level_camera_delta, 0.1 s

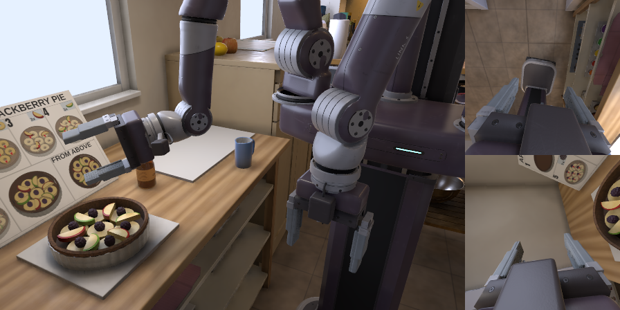R -275 259 548, -88 22 -42, 13 97 22, 85. L 148 359 424, 0 100 0, -81 0 58, 94. Base. Camera 502, 0 42 91, 100 0 0

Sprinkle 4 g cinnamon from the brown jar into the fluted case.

R489506535474523494500 B500500500
